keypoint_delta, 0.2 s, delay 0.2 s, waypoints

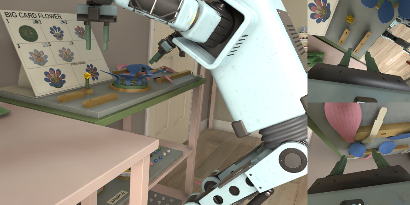R 13 213 1700, -63 75 19, -29 1 -96, 75. L -170 94 1031, 1 100 0, 100 -1 -10, 40. Base. Camera 1085, 1 25 97, 100 -5 0

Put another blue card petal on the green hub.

R503506505496496501495495501 L500500500 B500500500
